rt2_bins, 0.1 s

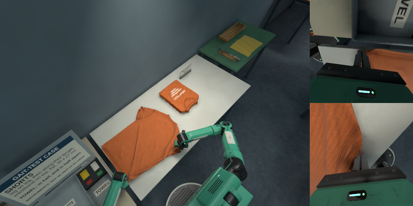R 450 -216 824, -1 -1 -100, -73 -69 1, 3. L 546 305 855, 1 1 -100, 100 -7 1, 4. Base. Camera 195 235 2240, 44 -35 -82, -67 -74 -4

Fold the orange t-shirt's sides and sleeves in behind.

0 128 129 136 128 128 128 246 128 128 128 128 128 128 255 128 128 128
